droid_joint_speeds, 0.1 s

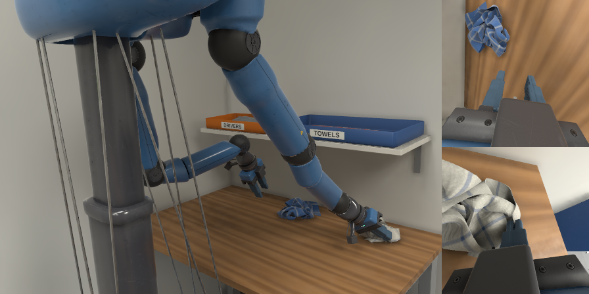R joints 0 35 17 -79 -30 59, 686 -320 30, 63 -48 -61, -10 -83 55, 2. L joints -20 1 104 -10 -77 -65, 528 90 155, 50 0 -87, -87 -9 -49, 36. Torso joints 763. Camera -565 -805 623, 69 69 -20, 70 -71 -5

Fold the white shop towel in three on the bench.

[-0.02, -0.43, 0.92, 0.82, -0.13, -0.94, 1.00, 0.03, -0.06, 0.05, 0.06, 0.08, 0.00, 0.61, -0.001]
